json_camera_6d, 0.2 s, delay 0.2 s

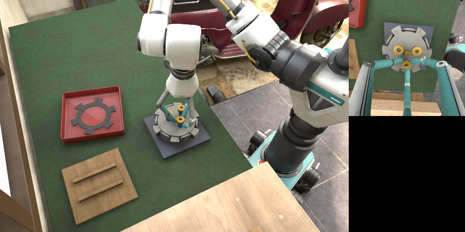R 19 11 845, -1 59 81, 100 0 2, 26, tips 0 -19 199, 14 9 198, -18 12 200. Camera 787, 2 -59 -81
{"arm": {"position": [0.019, 0.011, 0.845], "rotation": [-0.011, -0.808, 0.589, 1.000, -0.002, 0.017], "gripper": 0.026, "thumb": [0.000, -0.019, 0.199], "index": [0.014, 0.009, 0.198], "middle": [-0.018, 0.012, 0.200]}}

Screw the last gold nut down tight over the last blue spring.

{"arm": {"position": [0.020, -0.015, 0.808], "rotation": [-0.028, -0.808, 0.588, 0.999, -0.011, 0.033], "gripper": 0.034, "thumb": [0.000, -0.026, 0.199], "index": [0.022, 0.013, 0.199], "middle": [-0.024, 0.014, 0.200]}}
